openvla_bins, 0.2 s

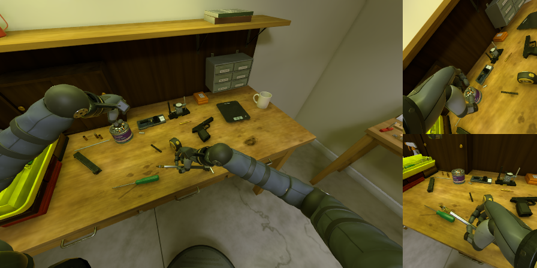R -99 137 580, -53 74 41, -42 -65 63, 0, tips 18 36 106, 19 55 108, 7 45 63, -10 43 56, -22 41 51. L -294 -57 535, -9 52 85, 0 85 -52, 15, tips 18 -26 106, 17 -67 108, 6 -44 74, -10 -41 66, -21 -39 60. Head 3 46. Camera 615, 0 -69 -72

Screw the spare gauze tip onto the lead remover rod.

118 149 141 144 151 103 1 128 128 128 128 128 128 128 128 128 128 128 128 128 128 128 97 152 142 139 111 105 40 128 128 128 128 128 128 128 128 128 128 128 128 128 128 128 128 128
